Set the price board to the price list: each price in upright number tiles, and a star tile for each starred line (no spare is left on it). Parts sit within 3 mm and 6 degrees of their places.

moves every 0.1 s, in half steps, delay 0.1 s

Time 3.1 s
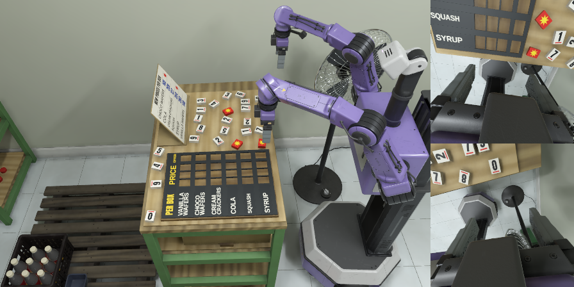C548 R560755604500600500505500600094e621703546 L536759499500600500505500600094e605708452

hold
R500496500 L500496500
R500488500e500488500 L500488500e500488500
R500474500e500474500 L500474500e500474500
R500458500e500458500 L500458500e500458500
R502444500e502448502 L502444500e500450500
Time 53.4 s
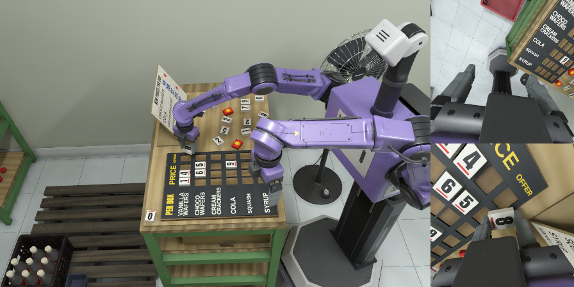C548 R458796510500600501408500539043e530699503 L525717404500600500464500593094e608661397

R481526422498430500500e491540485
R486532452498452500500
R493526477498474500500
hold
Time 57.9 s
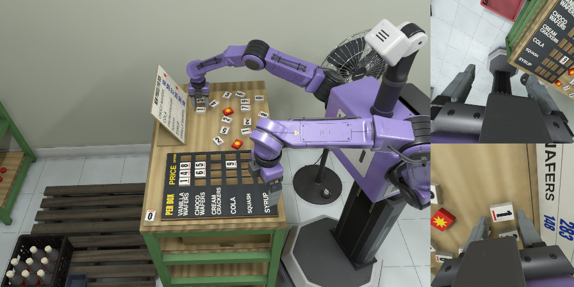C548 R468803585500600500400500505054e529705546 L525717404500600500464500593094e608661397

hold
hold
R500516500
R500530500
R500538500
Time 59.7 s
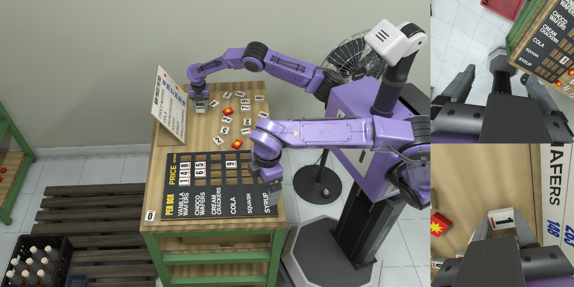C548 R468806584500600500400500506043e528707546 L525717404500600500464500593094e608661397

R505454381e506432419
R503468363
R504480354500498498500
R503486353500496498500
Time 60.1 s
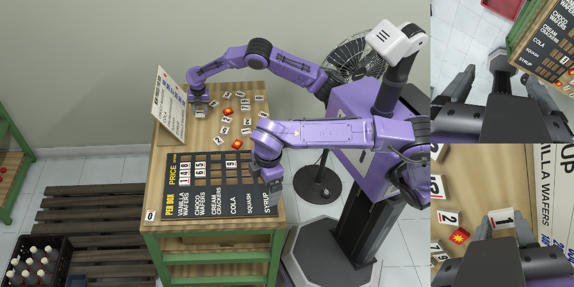C548 R468799566499600500400499505043e529696535 L525717404500600500464500593094e608661397

R505490352
R505492352
R505494350500498500500e515482413
R505494350500496500500e515488413
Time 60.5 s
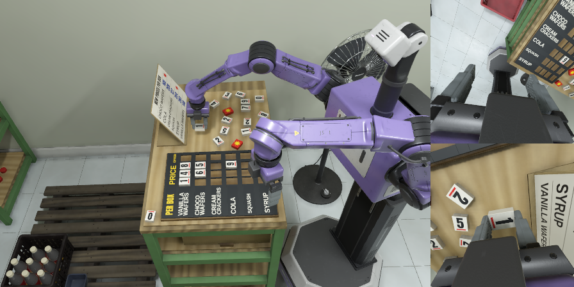C548 R469797542500600501400500503043e531691522 L525717404500600500464500593094e608661397

R503496351e518494415
R503496351e519500419
R503498351498498498500e519506423
R503500351498496498500
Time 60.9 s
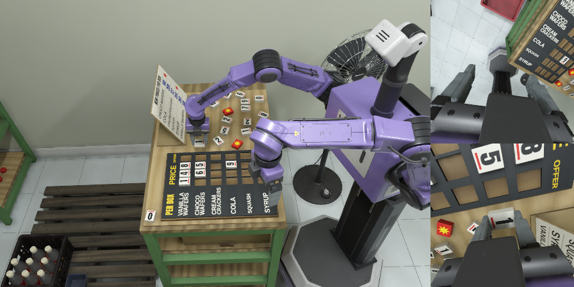C548 R469796518500600501400500501043e534689508 L525717404500600500464500593094e608661397

R503502353
R503504353500496500500
R505508358
R505514369
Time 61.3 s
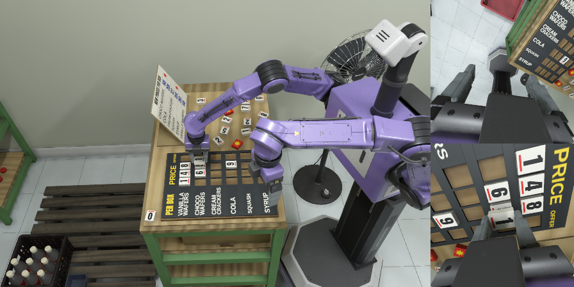C548 R470797494500600501400500500043e537691496 L525717404500600500464500593094e608661397

R505524399
R503530432498498500500
R501526465e498524480
hold
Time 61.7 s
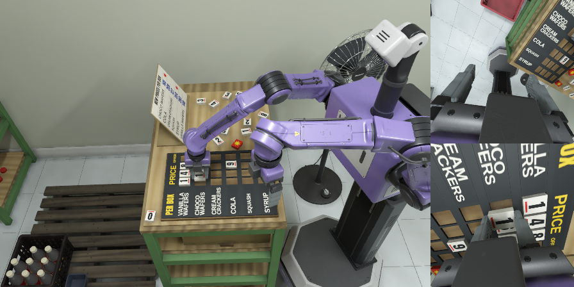C548 R471800478500600501400500499043e538696488 L525717404500600500464500593094e608661397

hold
hold
hold
hold
R500510502
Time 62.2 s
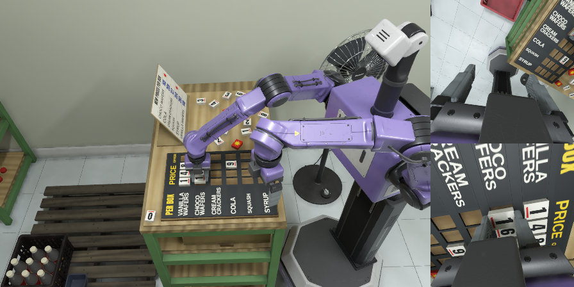C548 R471802477500600500400500498043e538698487 L525717404500600500464500593094e608661397

R499520504
R499524504
R498522502
R500516500
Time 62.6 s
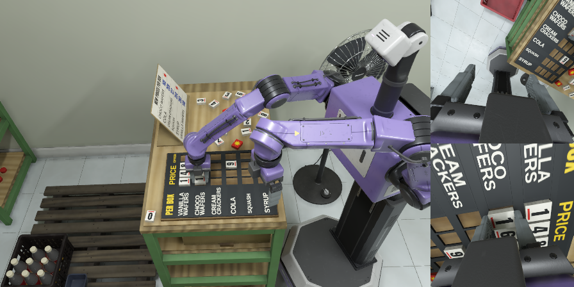C548 R471805477500600500400500498043e537699487 L525717404500600500464500593094e608661397

R500512500
hold
hold
hold
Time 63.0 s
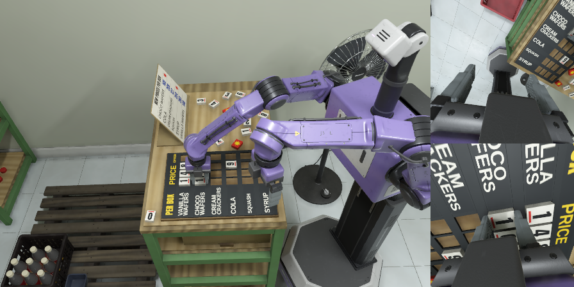C548 R471806477500600500400500498043e537701487 L525717404500600500464500593094e608661397

R500502502500500500511
hold
hold
hold
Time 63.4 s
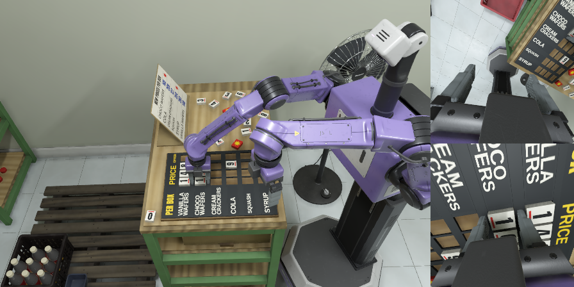C548 R471807478500600500400500498054e537701487 L525717404500600500464500593094e608661397

R500494500
R501476504
R505458513500498500500
R514448548500494500500
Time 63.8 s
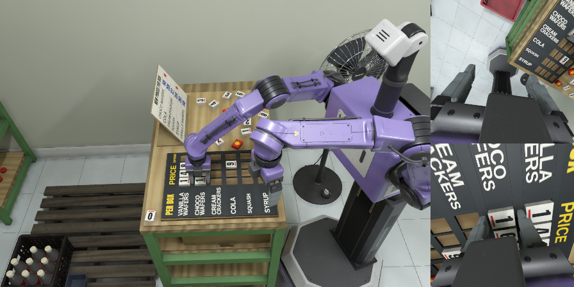C548 R471805478500600500400500498054e537700487 L525717404500600500464500593094e608661397

R527450584500490500500
R535462615500486500500
R540474633500484500500e511440555
R542486641502482500500
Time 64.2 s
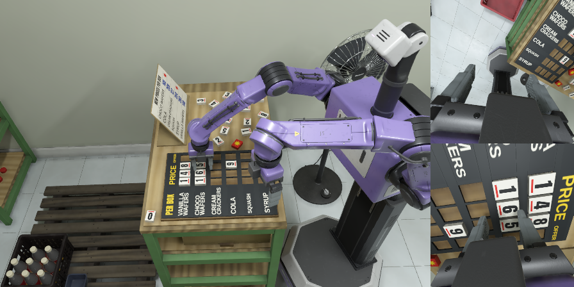C548 R474797491499600500400499493054e539690492 L525717404500600500464500593094e608661397

R542492642502482498500
R542494641502482498500
R542496641500482498500
R544498642500480500500
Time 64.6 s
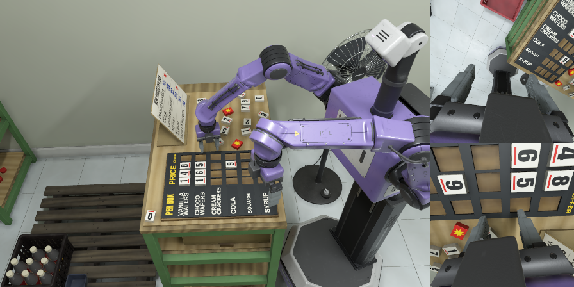C548 R481796514500600500402500483054e540683503 L525717404500600500464500593094e608661397

R544502642500480500500e503476585
R544504642502480500500e504482583
R542504642502480500500e505488585
R542504642502482500500e508492590
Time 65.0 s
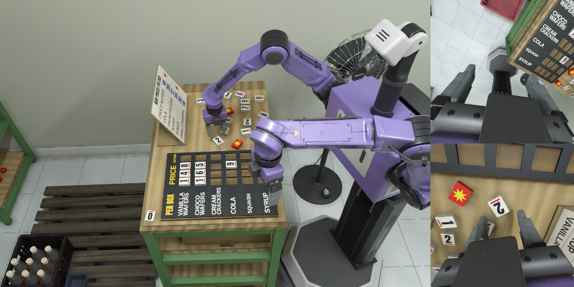C548 R488796537500600500404500472054e540678518 L525717404500600500464500593094e608661397

R542506642500482500500e510498592
R544508642500482500500
R544510640500482500500
R541514637502484500500
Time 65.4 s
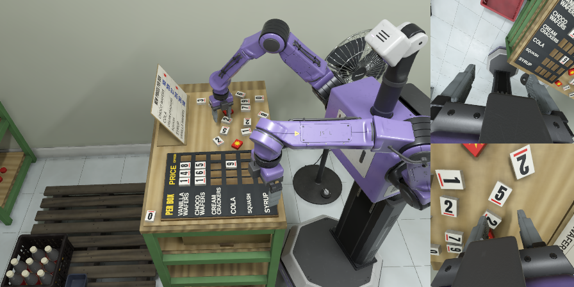C548 R494797560500600500408500462054e542677533 L525717404500600500464500593094e608661397

R539522625502486500500
R529530596502488500500
R521536565
R509528535502494500500
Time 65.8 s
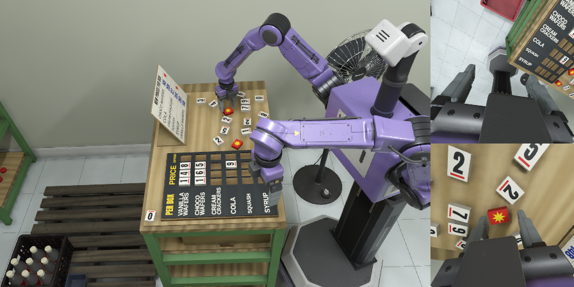C548 R500800579500600500411500454054e544680547 L525717404500600500464500593094e608661397

hold
R501504504
R502500500500500500500
hold
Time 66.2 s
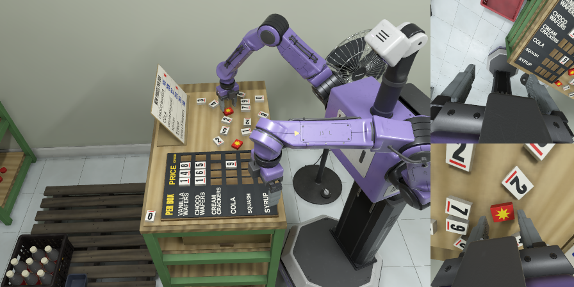C548 R501803582500600500412500453054e543683551 L525717404500600500464500593094e608661397

hold
R500516500
R498530500
R498538498
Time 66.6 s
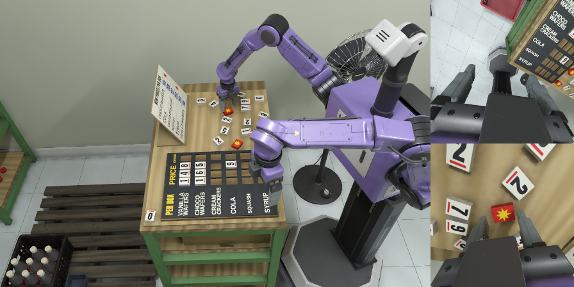C548 R501804582500600500412500453054e543683551 L525717404500600500464500593094e608661397

R498534498
R500522500
hold
hold
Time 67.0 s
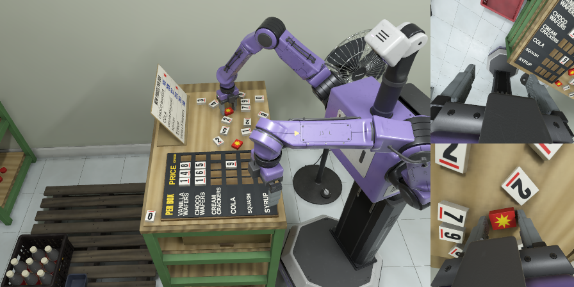C548 R501810582500600500412500453054e541687553 L525717404500600500464500593094e608661397

R500500500500500500460
R500500500500500500460
R500500500500500500460
R500500500500500500490
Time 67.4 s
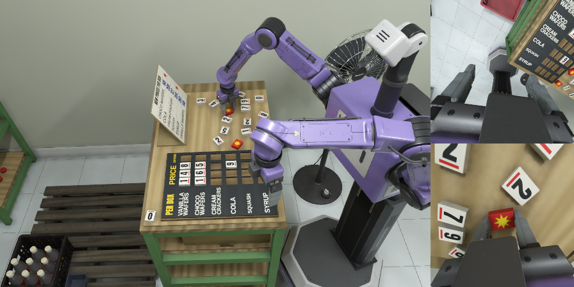C548 R501810582500600500412500453043e541687553 L525717404500600500464500593094e608661397

R500496498500500500490
R500478498500500500490
R496456491e510472480
R485442464500506500500e510462457
R472440430500512500500e502460436
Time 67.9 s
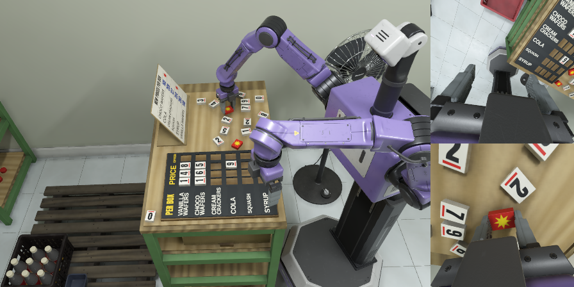C548 R500806581500600500412500453043e542685552 L525717404500600500464500593094e608661397

R458452400500518500500e492468420
R450464381500522500500e486478411
R446478372498524500500e482492408
R446486370498524500500e484500407
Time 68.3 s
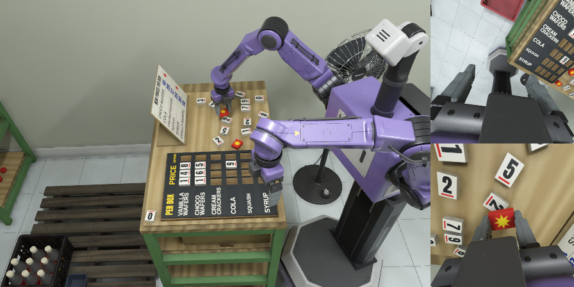C548 R494798566500600501407500462043e541680540 L525717404500600500464500593094e608661397

R445490368498526500500e484506409
R445492368500526500500
R445494368500526500500
R445496368498526500500
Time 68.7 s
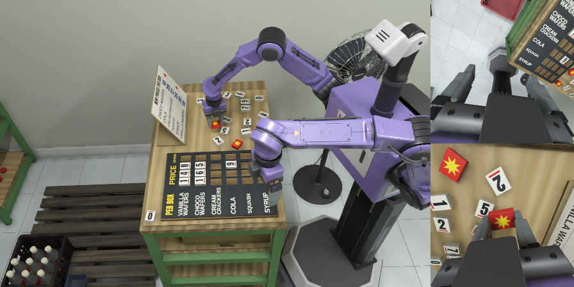C548 R485796545500600500403500476043e539680525 L525717404500600500464500593094e608661397

R445500368498524500500
R446502370498524500500
R447506376500522500500
R453514385500520500500e487544433
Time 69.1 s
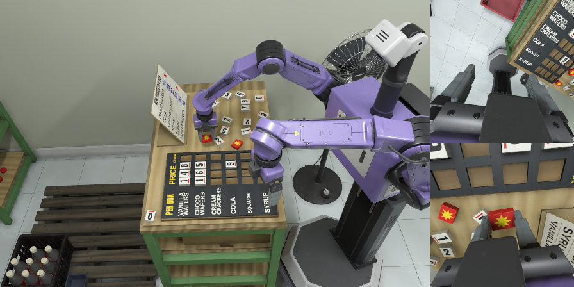C548 R476796524500600500401500490043e537684512 L525717404500600500464500593094e608661397

R464524413500516500500e486542450
R479532443498510500500e486538468
R489526474
hold
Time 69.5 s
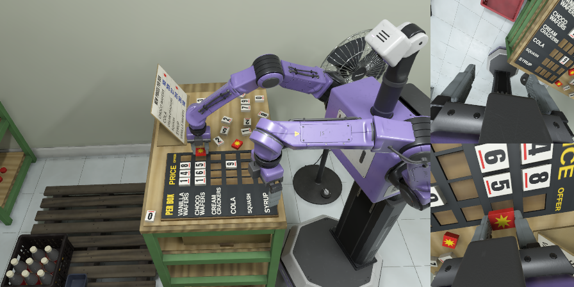C548 R470800510500600500400500498043e535691503 L525717404500600500464500593094e608661397

hold
hold
hold
hold
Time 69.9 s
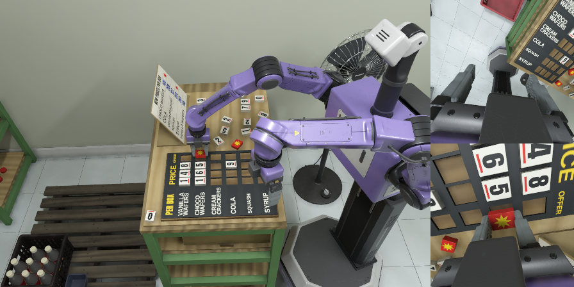C548 R470801510500600500400500498043e534692502 L525717404500600500464500593094e608661397

R500512498
R500524498
R500528498
R500524500
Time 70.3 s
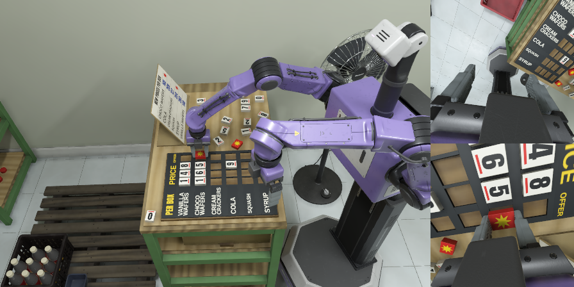C548 R470803509500600500400500498043e533693502 L525717404500600500464500593094e608661397

R500518500
R500512500
hold
hold
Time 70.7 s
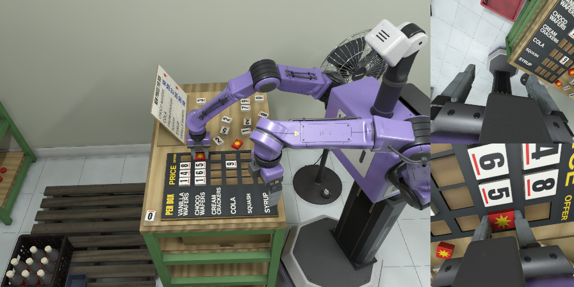C548 R470806509500600500400500498043e532695502 L525717404500600500464500593094e608661397

hold
hold
R500504500500500500511
hold
hold
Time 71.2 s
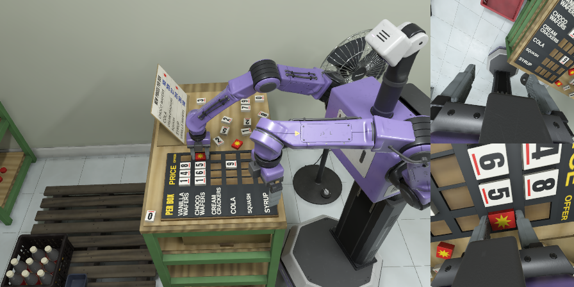C548 R470807509500600500400500498054e532695502 L525717404500600500464500593094e608661397

R500500500
R502486500500504500500
R502464502500508500500
R513448516500526500500
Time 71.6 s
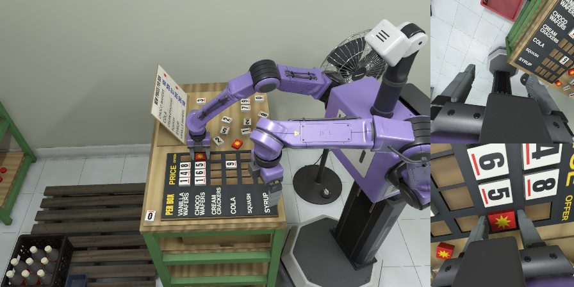C548 R470806509500600500400500499054e532695502 L525717404500600500464500593094e608661397

R533442542500554500500
R555454571500582500500e533446502
R571474592500602500500e529454504
R577496599500608500500e520468506
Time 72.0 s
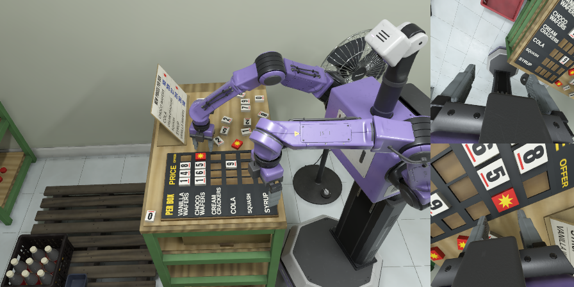C548 R475798516500600500404500530054e536688503 L525717404500600500464500593094e608661397

R576514597500604498500e509482513
R563528581500588498500
R544538557502566498500
R525536532502542500500
